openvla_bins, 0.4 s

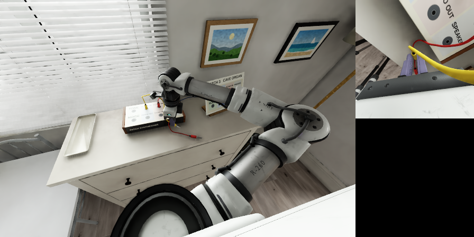R -23 17 573, 1 68 74, 17 -73 67, 13. Base. Head -15 47. Camera 505, 0 -69 -73

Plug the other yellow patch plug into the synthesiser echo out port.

100 104 118 140 99 176 0 128 128 128 128 128
